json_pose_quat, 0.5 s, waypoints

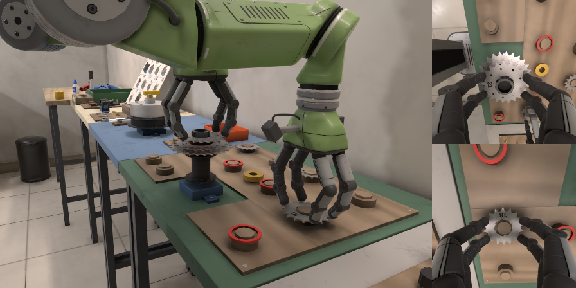R 457 -187 28, 0 0 -100, 1 100 0, 51, tips 19 -33 146, 18 34 146, -18 33 146, -18 -34 147. L 360 -1 120, 0 0 -100, 100 -8 0, 62, tips 18 39 146, 18 -39 146, -18 -39 147, -18 41 147. Base. Camera 104 -527 245, 47 85 -25, 88 -48 1
{"right": {"position": [0.457, -0.187, 0.028], "rotation": [0.001, -0.005, -1.000, 0.001], "gripper": 0.051, "thumb": [0.019, -0.033, 0.146], "index": [0.018, 0.034, 0.146], "middle": [-0.018, 0.033, 0.146], "ring": [-0.018, -0.034, 0.147]}, "left": {"position": [0.360, -0.001, 0.120], "rotation": [0.000, 0.733, 0.680, 0.001], "gripper": 0.062, "thumb": [0.018, 0.039, 0.146], "index": [0.018, -0.039, 0.146], "middle": [-0.018, -0.039, 0.147], "ring": [-0.018, 0.041, 0.147]}, "base": [0.000, 0.000, 0.000]}

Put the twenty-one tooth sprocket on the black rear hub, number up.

{"right": {"gripper": 0.037, "thumb": [0.019, -0.021, 0.143], "index": [0.018, 0.016, 0.142], "middle": [-0.018, 0.016, 0.142], "ring": [-0.018, -0.017, 0.143]}, "left": {"position": [0.360, -0.001, 0.112], "gripper": 0.082, "thumb": [0.018, 0.050, 0.146], "index": [0.018, -0.050, 0.146], "middle": [-0.018, -0.050, 0.147], "ring": [-0.018, 0.049, 0.147]}}
